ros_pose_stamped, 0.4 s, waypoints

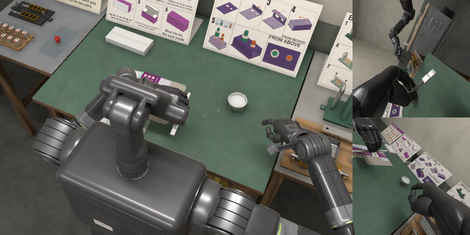R 410 -258 961, 13 16 -98, 82 54 19, 0, tips 32 78 95, 28 109 122, 5 40 64, -10 38 59, -22 37 54. L 397 61 947, 41 -36 -84, 14 93 -33, 8, tips 15 -34 125, 21 -58 125, 4 -56 124, -13 -51 121, -28 -54 110. Base. Camera -320 -237 1976, 54 24 -81, 42 -91 1
right_pose: {position: {x: 0.4097, y: -0.2576, z: 0.9615}, orientation: {x: 0.467, y: 0.879, z: 0.100, w: 0.019}}
right_gripper: {position: 0.0000}
right_thumb: {thumb_x: 0.0323, thumb_y: 0.0780, thumb_z: 0.0946}
right_index: {index_x: 0.0283, index_y: 0.1095, index_z: 0.1218}
right_middle: {middle_x: 0.0054, middle_y: 0.0404, middle_z: 0.0642}
right_ring: {ring_x: -0.0099, ring_y: 0.0375, ring_z: 0.0587}
right_little: {little_x: -0.0223, little_y: 0.0371, little_z: 0.0542}
left_pose: {position: {x: 0.3970, y: 0.0610, z: 0.9468}, orientation: {x: 0.034, y: 0.958, z: -0.178, w: 0.222}}
left_gripper: {position: 0.0078}
left_thumb: {thumb_x: 0.0151, thumb_y: -0.0341, thumb_z: 0.1246}
left_index: {index_x: 0.0205, index_y: -0.0578, index_z: 0.1248}
left_middle: {middle_x: 0.0039, middle_y: -0.0561, middle_z: 0.1244}
left_ring: {ring_x: -0.0126, ring_y: -0.0508, ring_z: 0.1206}
left_little: {little_x: -0.0279, little_y: -0.0545, little_z: 0.1095}
base: {forward: 0.0000, left: 0.0000, turn_left: 0.000}

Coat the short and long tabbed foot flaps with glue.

right_pose: {position: {x: 0.4105, y: -0.2580, z: 0.9611}, orientation: {x: 0.467, y: 0.878, z: 0.101, w: 0.018}}
right_thumb: {thumb_x: 0.0327, thumb_y: 0.0781, thumb_z: 0.0953}
right_middle: {middle_x: 0.0054, middle_y: 0.0404, middle_z: 0.0641}
right_ring: {ring_x: -0.0098, ring_y: 0.0379, ring_z: 0.0591}
right_little: {little_x: -0.0222, little_y: 0.0371, little_z: 0.0540}
left_pose: {position: {x: 0.4030, y: 0.0258, z: 0.9358}, orientation: {x: 0.171, y: 0.967, z: -0.120, w: 0.149}}
left_gripper: {position: 0.0000}
left_thumb: {thumb_x: 0.0160, thumb_y: -0.0460, thumb_z: 0.1212}
left_index: {index_x: 0.0207, index_y: -0.0515, index_z: 0.1228}
left_middle: {middle_x: 0.0042, middle_y: -0.0524, middle_z: 0.1229}
left_ring: {ring_x: -0.0126, ring_y: -0.0507, ring_z: 0.1205}
base: {forward: 0.0000, left: -0.0001, turn_left: 0.000}
